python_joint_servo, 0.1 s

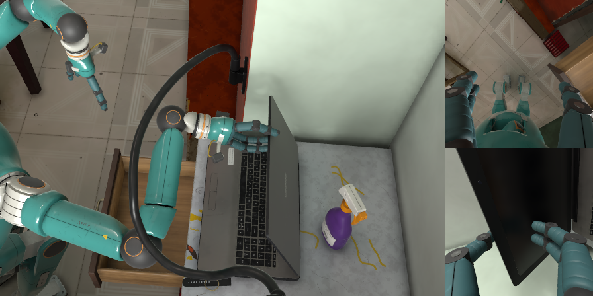R joints 89 96 -20 109 -154 92 78, 643 -529 973, 69 -69 -19, -1 26 -96, 53, tips 0 -42 145, 12 29 145, -12 28 145. L joints 144 37 -57 95 -71 112 7, 437 -37 858, 0 0 -100, 0 -100 0, 126, tips 0 75 145, 12 -74 147, -12 -74 147. Torso joints 166. Camera 44 -980 2032, 39 39 -83, 75 -66 4
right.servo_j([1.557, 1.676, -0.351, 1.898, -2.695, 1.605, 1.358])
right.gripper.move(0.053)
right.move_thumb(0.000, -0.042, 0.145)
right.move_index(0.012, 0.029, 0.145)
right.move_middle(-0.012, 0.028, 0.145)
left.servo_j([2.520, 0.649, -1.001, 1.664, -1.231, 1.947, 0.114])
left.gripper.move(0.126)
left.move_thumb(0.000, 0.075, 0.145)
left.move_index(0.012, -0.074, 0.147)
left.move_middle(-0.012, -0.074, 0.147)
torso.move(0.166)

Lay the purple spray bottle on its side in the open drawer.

right.servo_j([1.538, 1.668, -0.356, 1.981, -2.695, 1.699, 1.412])
right.gripper.move(0.047)
right.move_thumb(0.000, -0.033, 0.145)
right.move_index(0.012, 0.036, 0.147)
right.move_middle(-0.012, 0.036, 0.147)
left.servo_j([2.521, 0.648, -1.001, 1.660, -1.232, 1.948, 0.111])
